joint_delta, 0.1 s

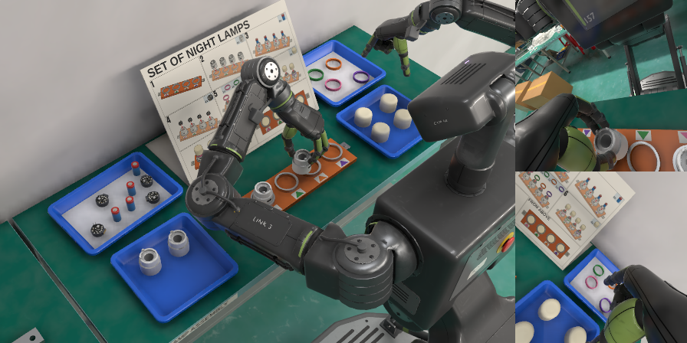R joints 103 77 -79 120 84 -78 34, 433 -309 170, -1 0 -100, 98 18 -1, 72, tips 15 -12 123, 15 106 124, 6 43 74, -10 40 66, -21 39 60. L joints 79 16 -65 84 115 -103 -73, 388 4 98, -1 0 -100, 85 52 -1, 30, tips 15 -23 124, 24 -67 126, 6 -67 125, -10 -42 56, -22 -42 51. Torso joints 288. Base. Camera -256 712 1106, 50 -44 -75, -66 -75 0

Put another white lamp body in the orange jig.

R501499500501500499501499t500500500i500500500m500500500r500500500l500499500 L543424429392521488377485t501479494i498512497m500509496r500500501l500500500
